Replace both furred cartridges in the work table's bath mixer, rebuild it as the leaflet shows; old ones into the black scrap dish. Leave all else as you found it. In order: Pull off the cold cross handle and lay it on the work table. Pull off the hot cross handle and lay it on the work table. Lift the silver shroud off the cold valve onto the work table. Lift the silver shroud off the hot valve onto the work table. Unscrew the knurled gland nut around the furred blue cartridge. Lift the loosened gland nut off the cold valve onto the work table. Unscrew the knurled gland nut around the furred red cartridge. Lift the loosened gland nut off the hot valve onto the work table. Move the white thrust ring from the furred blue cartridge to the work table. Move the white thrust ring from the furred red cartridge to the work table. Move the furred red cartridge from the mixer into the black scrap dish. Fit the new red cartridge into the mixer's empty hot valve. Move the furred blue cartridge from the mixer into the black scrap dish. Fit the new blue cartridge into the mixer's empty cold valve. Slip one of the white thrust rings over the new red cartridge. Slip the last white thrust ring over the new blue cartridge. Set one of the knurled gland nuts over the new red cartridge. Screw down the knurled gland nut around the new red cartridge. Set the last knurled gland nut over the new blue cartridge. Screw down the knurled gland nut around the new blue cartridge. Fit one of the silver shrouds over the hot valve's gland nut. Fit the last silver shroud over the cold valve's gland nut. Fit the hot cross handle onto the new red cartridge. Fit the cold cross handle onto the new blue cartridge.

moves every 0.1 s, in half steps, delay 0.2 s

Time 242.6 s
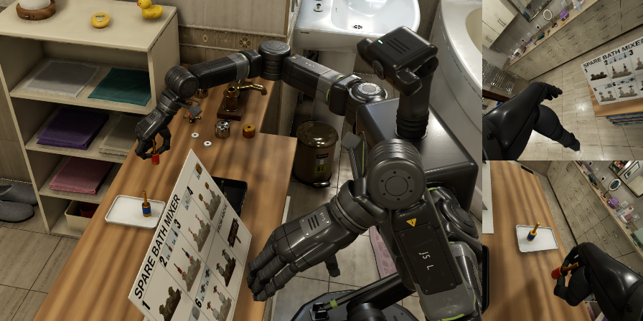C539 R442738541500600500416499445008t518531606i518563608m506545562r490542556l478542551e524696599 L517658373500600500599500515096t515512623i521394624m504394625r487393622l472396602e578673352

R559484595502520499500
R558484594502520499500
R559484595499520498500
R559484595499520498500
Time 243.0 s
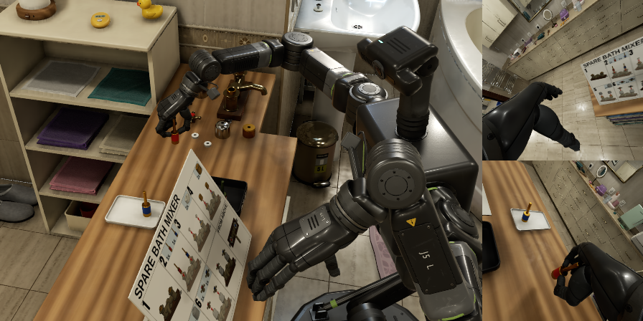C539 R455736562499600500409500458008t518531606i518563608m506545562r490542556l478542551e541695611 L517658373500600500599500515096t515512623i521394624m504394625r487393622l472396602e578673352

R558484594502520499500
R560484593502518499500
R561482594500518500500
R559482595500520500500
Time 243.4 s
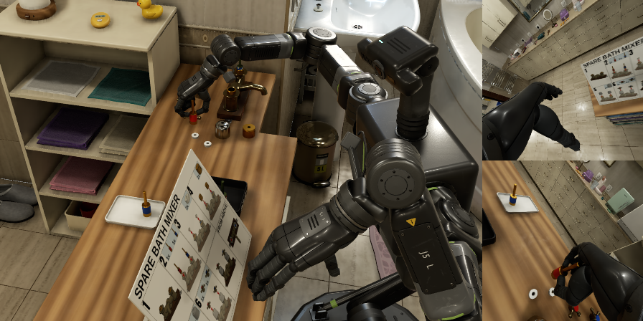C539 R467733582500600500404500472008t518531606i518563608m506545562r490542556l478542551e559694618 L517658373500600500599500515096t515512623i521394624m504394625r487393622l472396602e578673352

R558484594499520498500
R557484592499520498500e569504503
R559484595502520499500e563508500
R557484592502520499500
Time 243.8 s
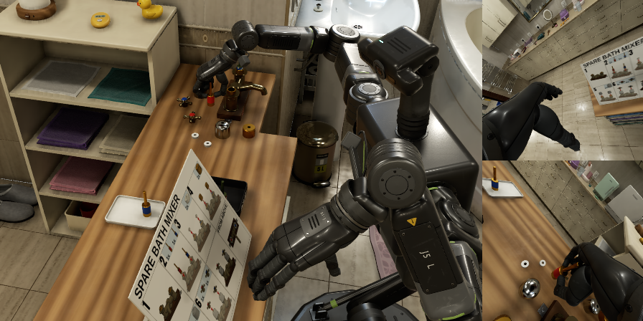C539 R479730602500600499401500486008t518531606i518563608m506545562r490542556l478542551e577694621 L517658373500600500599500515096t515512623i521394624m504394625r487393622l472396602e578673352

R553488585500518500500
R544494569500514500500
R528504546500510500500
R513512522
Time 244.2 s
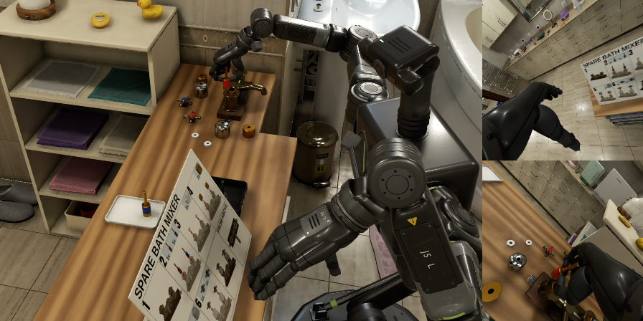C539 R490727621500600500400500500008t518531606i518563608m506545562r490542556l478542551e590695621 L517658373500600500599500515096t515512623i521394624m504394625r487393622l472396602e578673352

R504510507502502499500
hold
hold
hold
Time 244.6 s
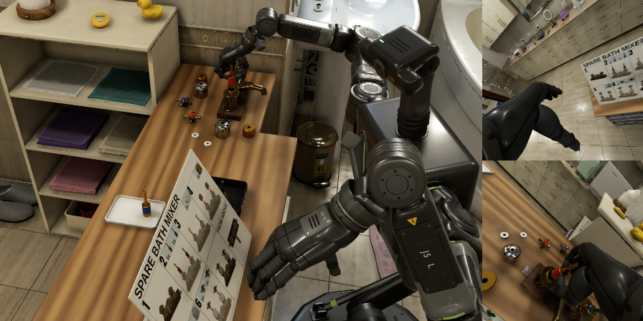C539 R493729626500600500400500503008t518531606i518563608m506545562r490542556l478542551e594695620 L517658373500600500599500515096t515512623i521394624m504394625r487393622l472396602e578673352

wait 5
R498498497
R497498495
hold
R499498498
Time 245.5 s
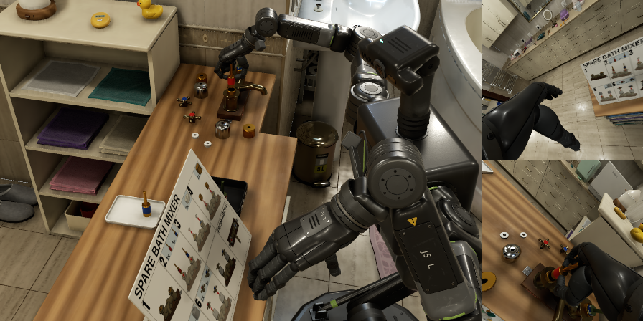C539 R493729626500600500400500503008t518531606i518563608m506545562r490542556l478542551e593695620 L517658373500600500599500515096t515512623i521394624m504394625r487393622l472396602e578673352

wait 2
R500502500
R502506499
R502508499
R501508497
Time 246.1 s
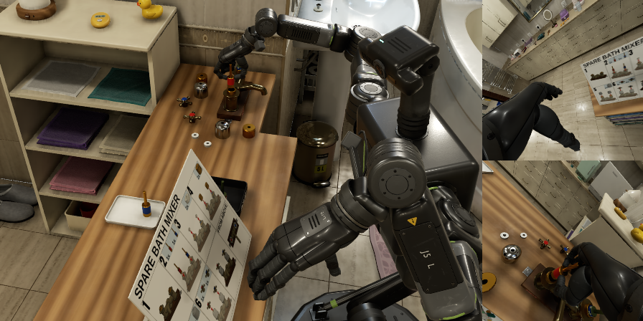C539 R493730626500600500400500503008t518531606i518563608m506545562r490542556l478542551e593695620 L517658373500600500599500515096t515512623i521394624m504394625r487393622l472396602e578673352

R499508498
R499506498
R500504500
R500502500
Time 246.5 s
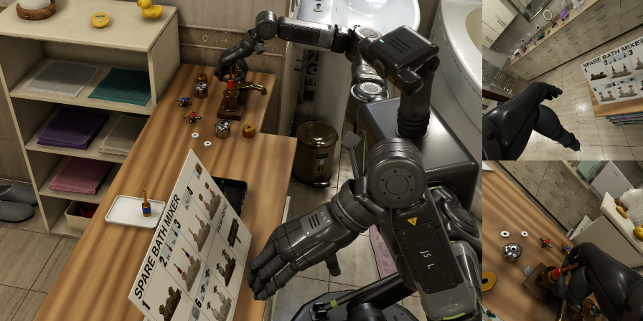C539 R493732625500600500400500503008t518531606i518563608m506545562r490542556l478542551e594694620 L517658373500600500599500515096t515512623i521394624m504394625r487393622l472396602e578673352

R499506498
R499510498
R499498498
hold
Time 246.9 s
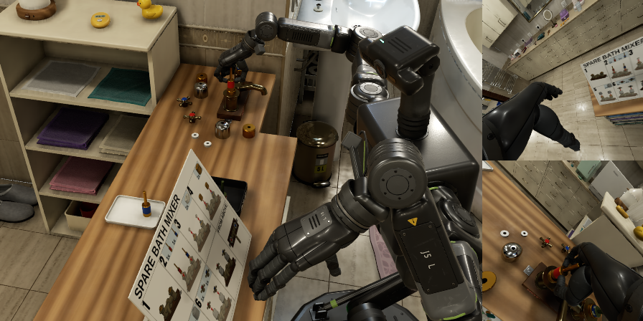C539 R493732626500600500400500503008t518531606i518562608m506545562r490542556l478542551e594694620 L517658373500600500599500515096t515512623i521394624m504394625r487393622l472396602e578673352

hold
hold
hold
hold
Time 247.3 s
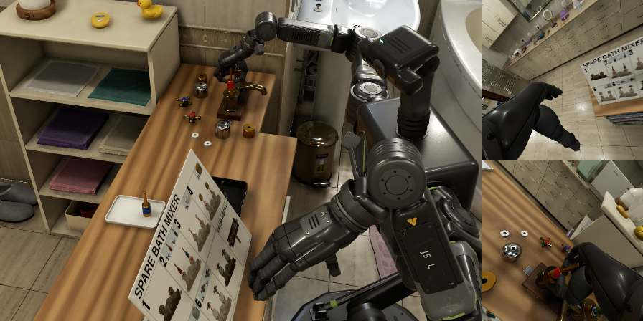C539 R493732626500600500400500503008t518531606i518563608m506545562r490542556l478542551e594694620 L517658373500600500599500515096t515512623i521394624m504394625r487393622l472396602e578673352

hold
R498498501
hold
R496500498
R497500495
R499500494
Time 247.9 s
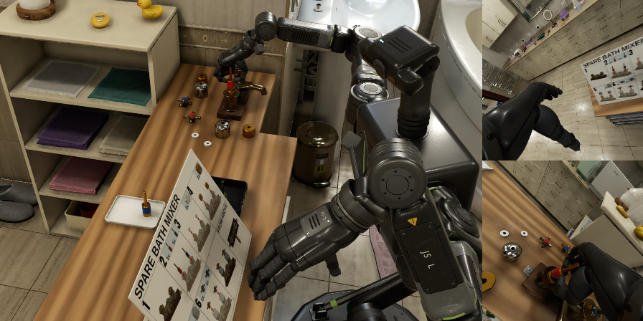C539 R493732626500600500400500503008t518531606i518563608m506545562r490542556l478542551e594694620 L517658373500600500599500515096t515512623i521394624m504394625r487393622l472396602e578673352

R501500495
R503500498
R504500500
R504500502
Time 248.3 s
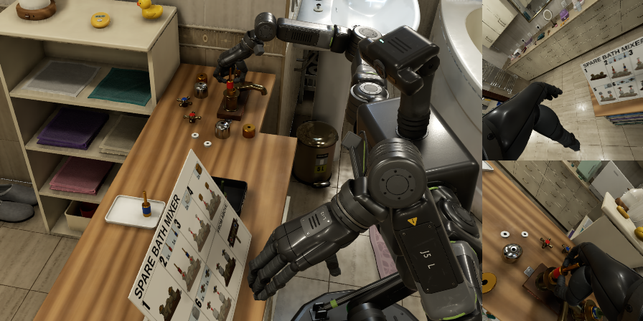C539 R492732625500600500400500503008t517531606i518563608m506545562r490542556l478542551e594694620 L517658373500600500599500515096t515512623i521394624m504394625r487393622l472396602e578673352

hold
R500500504
hold
R497500502
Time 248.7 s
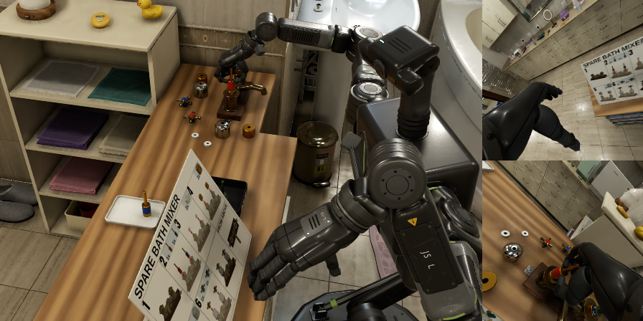C539 R493733625500600500400500503008t518531606i518563608m506545562r490542556l478542551e594694620 L517658373500600500599500515096t515512623i521394624m504394625r487393622l472396602e578673352

R495500499
R496500498
R498502497
hold
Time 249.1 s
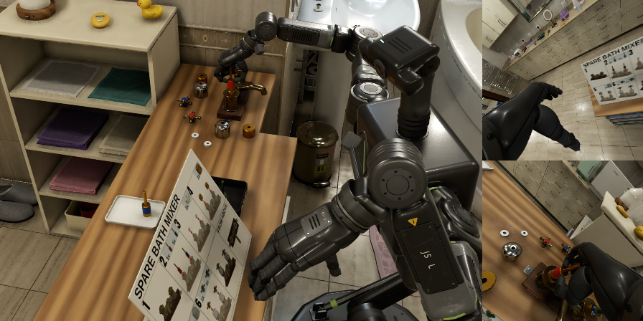C539 R493733626500600500400500503008t518531606i518563608m506545562r490542556l478542551e594694620 L517658373500600500599500515096t515512623i521394624m504394625r487393622l472396602e578673352

R501506497
R501508497
R500498500
hold
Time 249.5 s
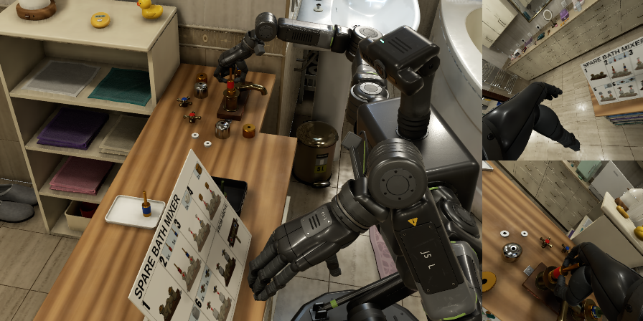C539 R493733625500600500400500503008t517531606i518563608m506545562r490542556l478542551e594694620 L517658373500600500599500515096t515512623i521394624m504394625r487393622l472396602e578673352

hold
hold
hold
hold
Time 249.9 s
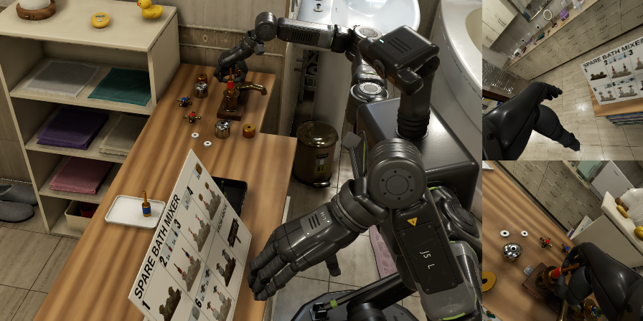C539 R493732625500600500400500503008t517531606i518563608m506545562r490542556l478542551e594694620 L517658373500600500599500515096t515512623i521394624m504394625r487393622l472396602e578673352

R499494498
R499490498
R499486498
R499486498
R499490498
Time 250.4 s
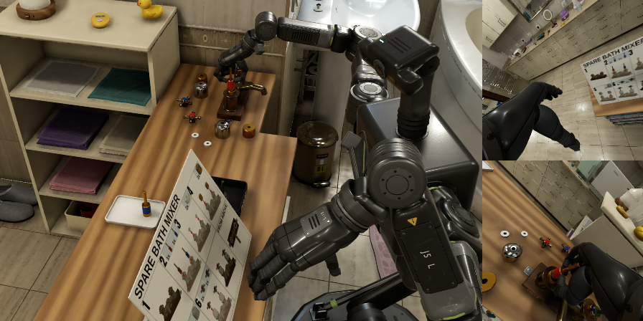C539 R493732625500600500400500503008t517531606i518563608m506545562r490542556l478542551e594694620 L517658373500600500599500515096t515512623i521394624m504394625r487393622l472396602e578673352

hold
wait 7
R503498501
hold
hold
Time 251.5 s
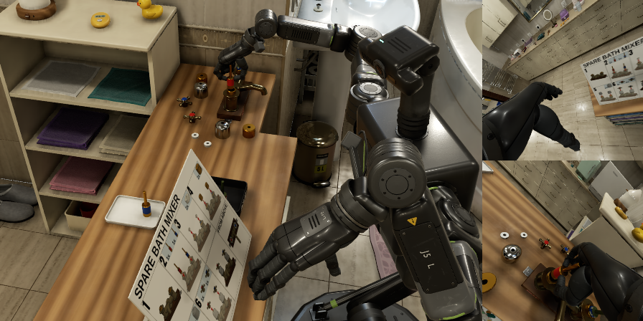C539 R493730625500600500400500503008t517531606i518563608m506545562r490542556l478542551e593694620 L517658373500600500599500515096t515512623i521394624m504394625r487393622l472396602e578673352

hold
R500500500
R501502502
R503506501
R502508499
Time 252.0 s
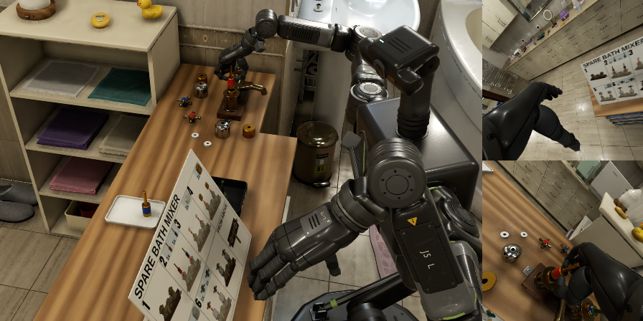C539 R493730626500600500400500503008t517531606i518563608m506545562r490542556l478542551e594694620 L517658373500600500599500515096t515512623i521394624m504394625r487393622l472396602e578673352

R500506500
R500504500
R499504498
R501504497
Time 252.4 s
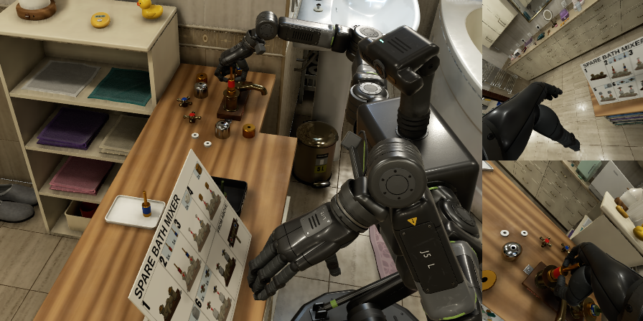C539 R493732626500600500400500503008t517531606i518563608m506545562r490542556l478542551e594694620 L517658373500600500599500515096t515512623i521394624m504394625r487393622l472396602e578673352

R499504498
R500506500
R500508500
R502508499
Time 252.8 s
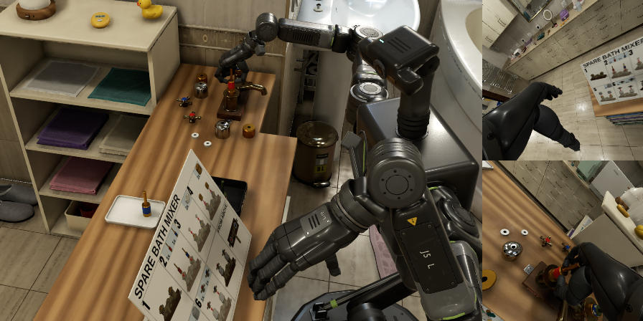C539 R493733626500600500400500503008t517531606i518563608m506545562r490542556l478542551e594694620 L517658373500600500599500515096t515512623i521394624m504394625r487393622l472396602e578673352

R501508497
R499508498
R499508498
R500508500
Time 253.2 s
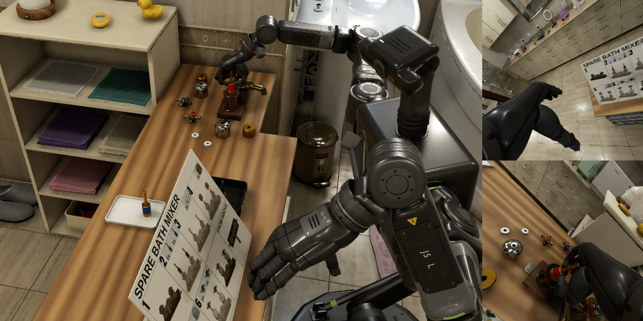C539 R494736626500600500400500503008t517531606i518563608m506545562r490542556l478542551e595694620 L517658373500600500599500515096t515512623i521394624m504394625r487393622l472396602e578673352

R500510500
R500510500
R499508498
R499504498
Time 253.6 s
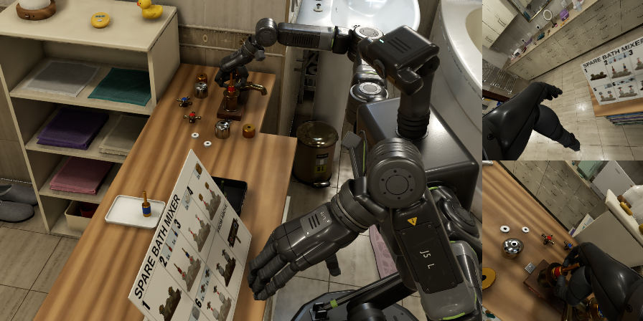C539 R493738626500600500400500503008t517531606i518563608m506545562r490542556l478542551e595694620 L517658373500600500599500515096t515512623i521394624m504394625r487393622l472396602e578673352

R501504497
R499498498
hold
R500498500
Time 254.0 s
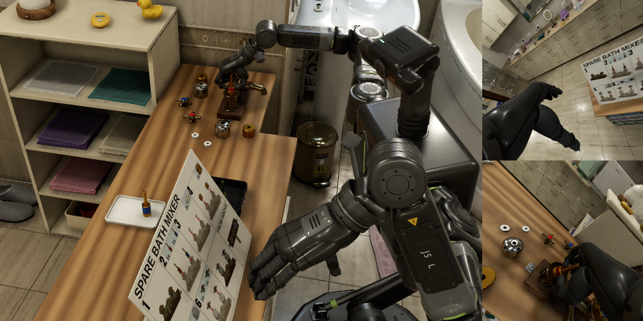C539 R493739626499600500400499503008t517531606i518563608m506545562r490542556l478542551e595694620 L517658373500600500599500515096t515512623i521394624m504394625r487393622l472396602e578673352

hold
hold
Rt501504498i502492496r500501500
Rt501502499i501496498
Rt499500500i499500500r500499500
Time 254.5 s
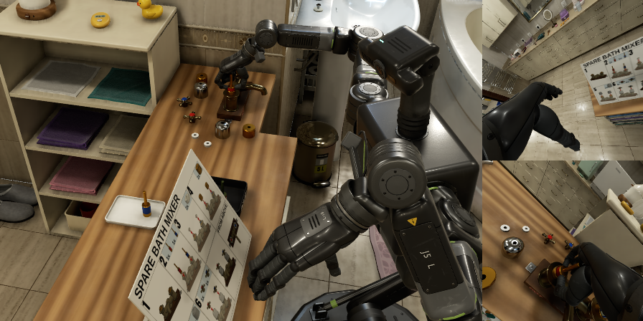C539 R493739626500600500400500503008t517531606i518563608m506545562r490542556l478542551e595694620 L517658373500600500599500515096t515512623i521394624m504394625r487393622l472396602e578673352

Rt499499500i499501500r500499500
Rt499498500i499502500
Rt500497500i500502500
Rt500497500i500503500
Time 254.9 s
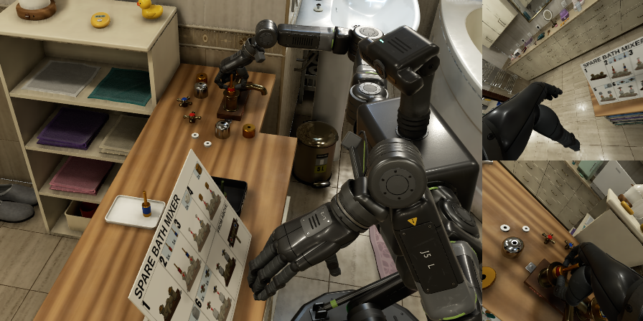C539 R493739626500600500400500503009t517530607i518564608m506545562r490542556l478542551e595694620 L517658373500600500599500515096t515512623i521394624m504394625r487393622l472396602e578673352

Rt499492501i499509500m500499504r500500503l500499503
Ri499509500m500499506r500499503
Rt499496500i499505500m500500507r500499507l501498506
Rt500499499m500500506l500500503
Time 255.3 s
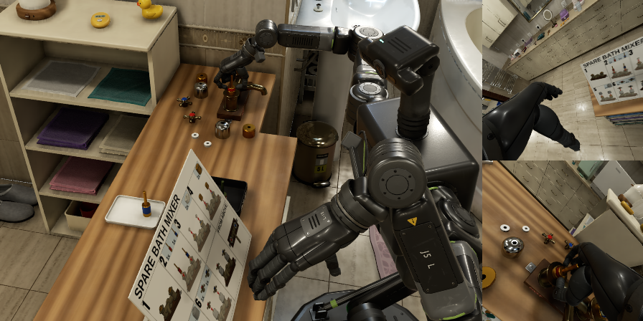C539 R493739626500600500400500503017t517525607i517568608m506544563r490542557l478542551e595694620 L517658373500600500599500515096t515512623i521394624m504394625r487393622l472396602e578673352

Rm500500505r500500504l500500503
Rm500500504r500500502l500500502
R501492497r500500502
R501482497
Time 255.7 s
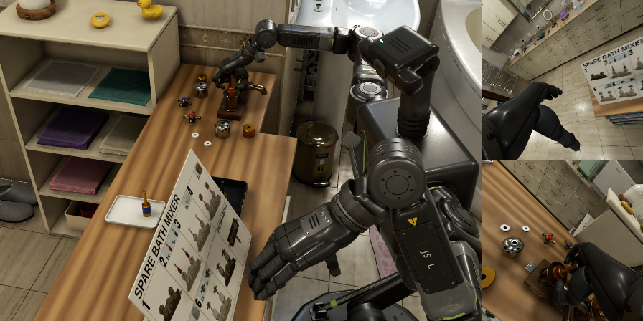C539 R493739626500600500400500503023t516521607i516573608m506544572r490541564l478540556e595694620 L517658373500600500599500515096t515512623i521394624m504394625r487393622l472396602e578673352

R500462500l501500501
R500442500
R501438509l500499501
R505454527l500499501
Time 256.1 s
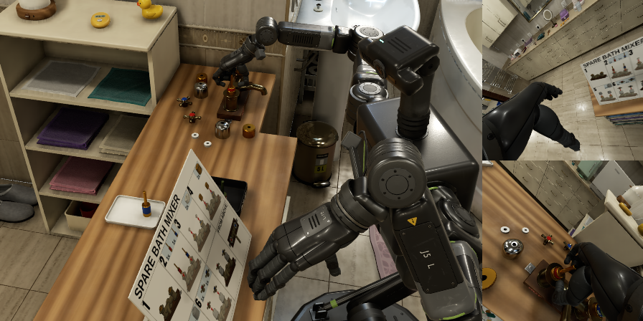C539 R494735626500600500400500503023t517521606i516573608m506544574r490541565l478540558e595693620 L517658373500600500599500515096t515512623i521394624m504394625r487393622l472396602e578673352

R510474552
R516488579
R519496595
R520500600e479510503
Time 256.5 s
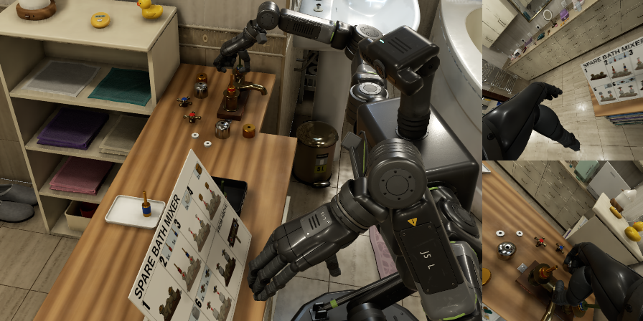C539 R495726632500600500400500503023t517521606i516573608m506544574r490541566l478539559e593693620 L517658373500600500599500515096t515512623i521394624m504394625r487393622l472396602e578673352

R517502592500500500500
R514508575
R511520554
R506536526
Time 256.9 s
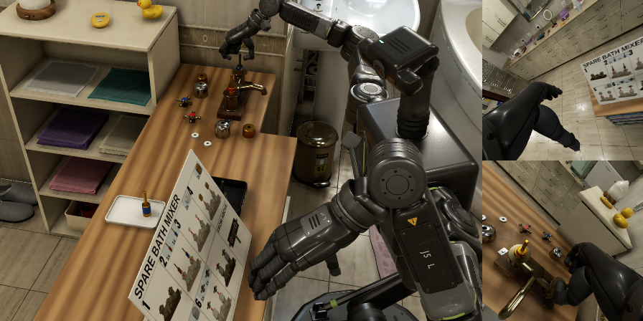C539 R499726652500600499400500503023t517521606i516573608m506544574r490541566l478539560e590695621 L517658373500600500599500515096t515512623i521394624m504394625r487393622l472396602e578673352

R502542508
R501536502
R501522497
R501508497
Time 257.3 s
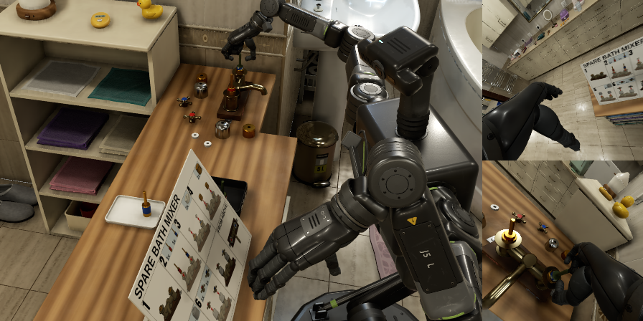C539 R500733660500600499400500503023t517521606i516573608m506544574r490541566l478539560e588695621 L517658373500600500599500515096t515512623i521394624m504394625r487393622l472396602e578673352

hold
R499498498
hold
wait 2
R499502498t501505500i501495500
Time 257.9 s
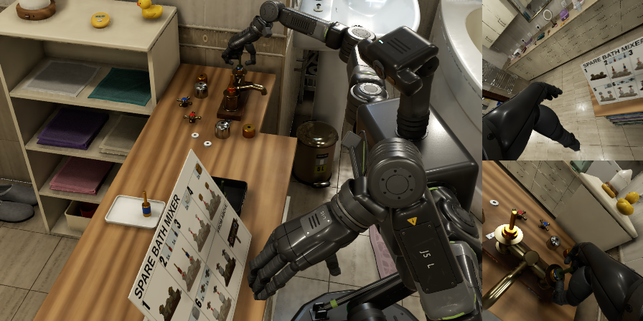C539 R500736660500600500400500503023t517521606i516573608m506544574r490541566l478539560e589695621 L517658373500600500599500515096t515512623i521394624m504394625r487393622l472396602e578673352

R499508498
R501512497i500495500
R501510497t500502500i500498500
R499506498t499499500i500498499
Ri500500499
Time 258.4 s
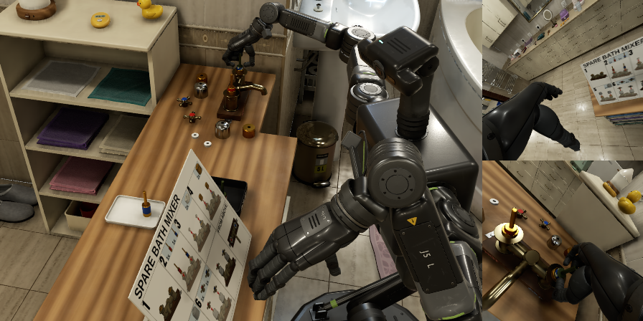C539 R500738660500600500400500503016t517525606i517568608m506544574r490541566l478539560e589695621 L517658373500600500599500515096t515512623i521394624m504394625r487393622l472396602e578673352

Rt500499500i500499500
Rt500503499i500497499m500500499r500500499l501500499
Rt501505500i500497500m500499500r500500501l501500500
Ri501496500r500500501
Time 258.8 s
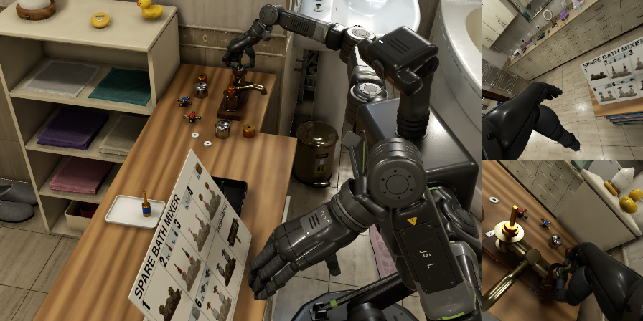C539 R500739660500600500400500503016t517524606i517567607m506544574r490541566l478539560e589695621 L517658373500600500599500515096t515512623i521394624m504394625r487393622l472396602e578673352

Rt500504500i500496501m500500501
Rt500498500i501496501
Rt500499500i500499500
Rt500502499i500498498m500500499r500500499l500500499
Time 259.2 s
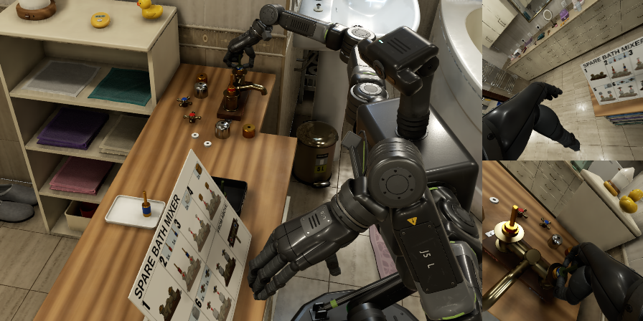C539 R500739660500600500400500503009t517529607i518563608m506543574r490540566l479539560e589695621 L517658373500600500599500515096t515512623i521394624m504394625r487393622l472396602e578673352

Rt500506498i500497497m500500497r500500497l500500497
Rt501506497i501495497
Rt501505498m500500497r500500497l501500497
Rt501506498i501494498m500500497r500500497
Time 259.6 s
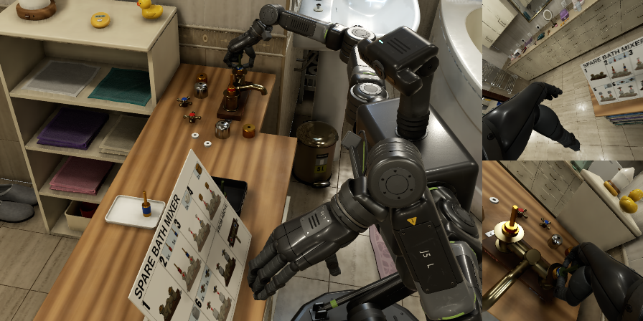C539 R500739660500600500400500503009t517529606i518562607m507543573r490540565l479539558e589695621 L517658373500600500599500515096t515512623i521394624m504394625r487393622l472396602e578673352

R499494498m500500497r500500497l501501498
R499486498t500505498m500500497r500500497l500500498
R499478498
R499468498i501493497m500500497r500501497l500500498
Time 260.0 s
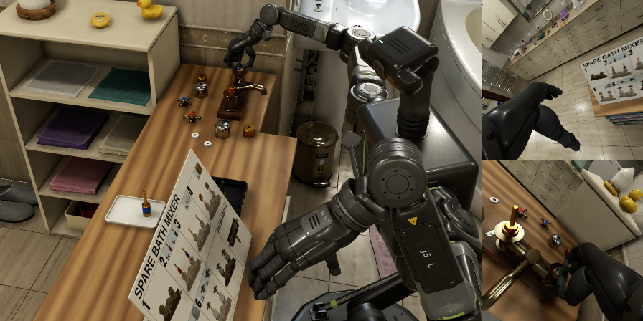C539 R500739660500600500400500503008t518530606i518562608m507544569r490540561l479539555e589695621 L517658373500600500599500515096t515512623i521394624m504394625r487393622l472396602e578673352

R499462498
R501454497m500500497r500501498l500501498
R500448496
R497444483500498500500m500501498r499501499l500501499
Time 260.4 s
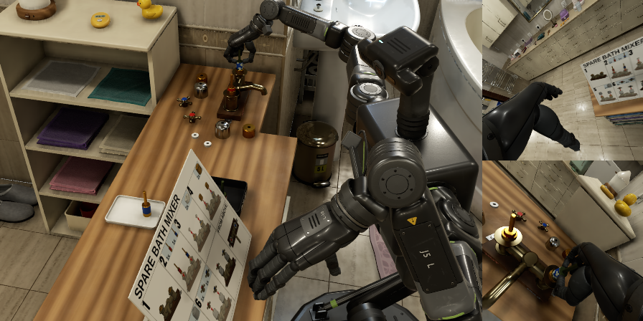C539 R500733660500600500400500503008t518530607i518562608m507544566r490541558l479540553e589695621 L517658373500600500599500515096t515512623i521394624m504394625r487393622l472396602e578673352

R493446465500494500500
R489452434500488500500
R486462413502484499500m500501499r500501499l500501499
R484466398500482500500e509502499
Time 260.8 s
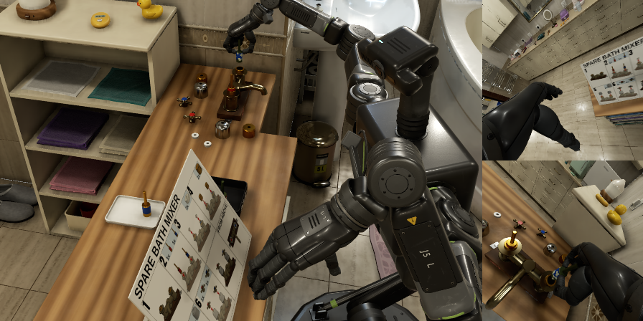C539 R499722657500600500400500501008t518530607i518562608m507544563r490542557l478541551e588694621 L517658374500600500599500515096t515512623i521394624m504394625r487393622l472396602e578673352

R484470395500482500500e498508501
R483476394500480500500e494502501
R482488392499480498500e496500500
R481502390497480499500e496500500
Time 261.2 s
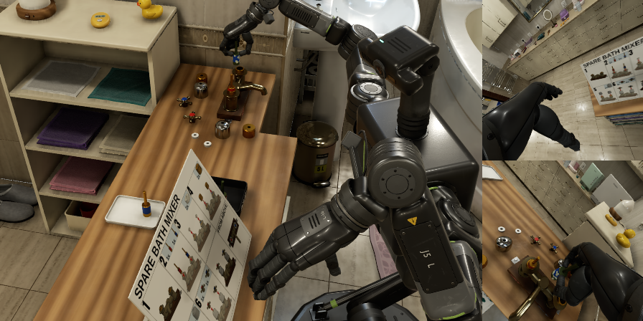C539 R497715637500600501401500489009t518530607i518562608m507545562r490543556l478542550e589694621 L517658373500600500599500515096t515512623i521394624m504394625r487393622l472396602e578673352

R482516395497480499500e491500501
R482524395498480501500e487500501
R483526394500482500500
R484526395500482500500
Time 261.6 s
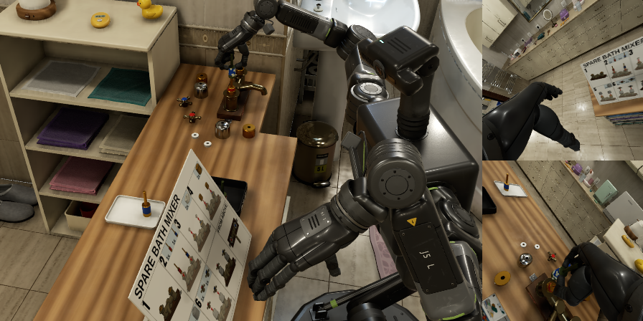C539 R493716614500600500403500475009t518530607i518562608m507545562r490543556l478542550e588694621 L517658373500600500599500515096t515512623i521394624m504394625r487393622l472396602e578673352

R483528396498480501500
R482528395498480501500
R482526395500482500500
R483528396500482500500
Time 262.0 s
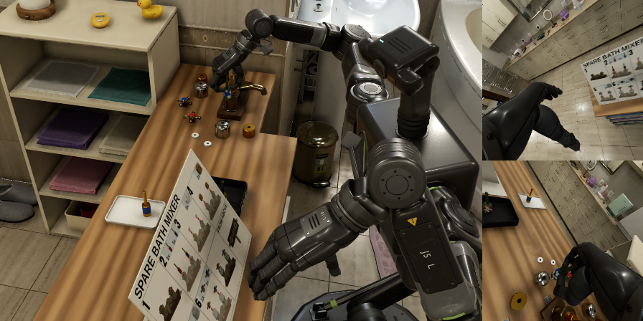C539 R489722592500600500408500461009t518530607i518562608m507545562r490543556l478542550e583693621 L517658373500600500599500515096t515512623i521394624m504394625r487393622l472396602e578673352

R484528398498482501500
R484526395498480501500
R484526395500480500500
R484528395500482500500
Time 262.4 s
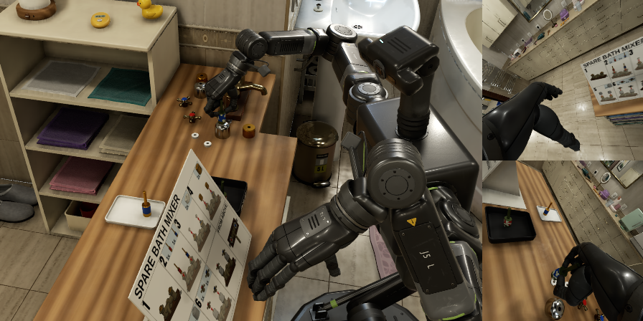C539 R486728570500600500414500449009t518530607i518562608m507545562r490543556l478542550e573693621 L517658373500600500599500515096t515512623i521394624m504394625r487393622l472396602e578673352

R483528396498482501500
R483526396498482501500e417504475
R484526398500482500500e416506468
R484522407500482500500e421508465
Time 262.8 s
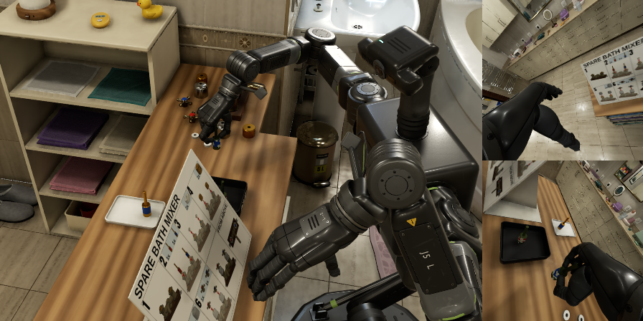C539 R482734548500600500422500438009t518530607i518562608m507545562r490543556l478542550e556695617 L517658373500600500599500515096t515512623i521394624m504394625r487393622l472396602e578673352

R489522418500484500500
R492514440498490501500
R496508465498494501500
R501502486
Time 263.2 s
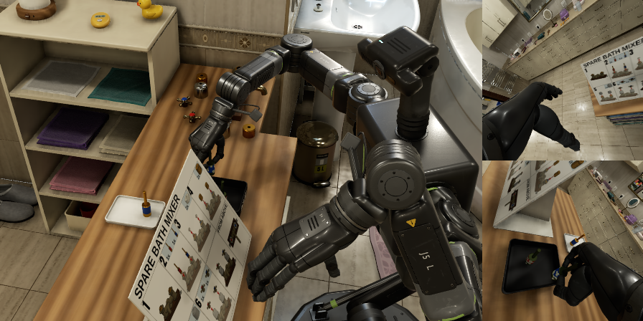C539 R479740528501600500431501428009t518530607i518562608m507545562r490543556l478542550e539697610 L516658373500600500599500515096t515512623i521394624m504394625r487393622l472396602e578673352

hold
hold
hold
R500498500
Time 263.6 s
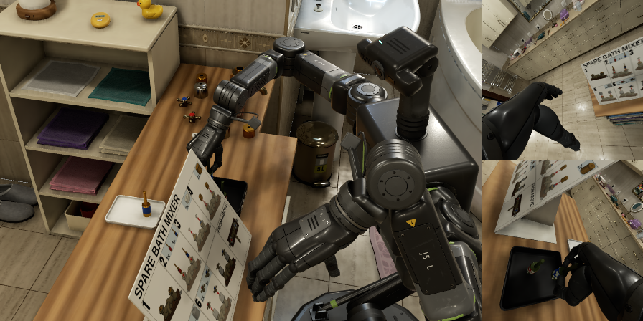C539 R478741523501600500433500426009t518530607i518562608m507545562r490543556l478542550e536697608 L517658373500600500599500515096t515512623i521394624m504394625r487393622l472396602e578673352

hold
hold
Rt499504498i502492496
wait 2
R502498503
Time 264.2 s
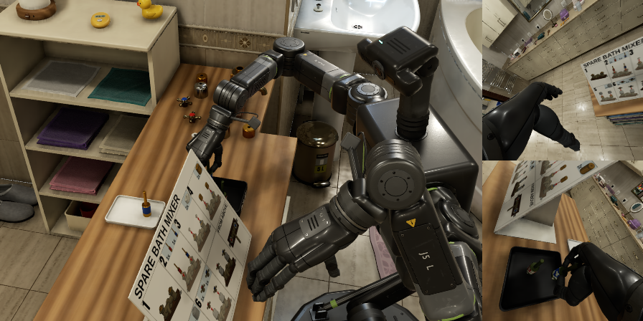C539 R478741523500600500432500426009t518530607i518562608m507545562r490543556l478542550e536697607 L516658373500600500599500515096t515512623i521394624m504394625r487393622l472396602e578673352

hold
R504496502
hold
hold
